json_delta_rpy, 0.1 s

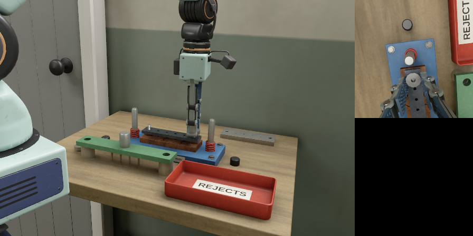R 481 -57 86, 0 -1 -100, -90 -44 0, 26. Base. Camera -134 -499 355, 74 59 -31, 63 -77 3

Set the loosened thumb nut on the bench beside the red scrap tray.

{"arm": {"position": {"x": -0.7, "y": 0.1, "z": 0.1}, "rotation": {"roll": -0.2, "pitch": -0.3, "yaw": 12.2}, "grip": 0.00}}
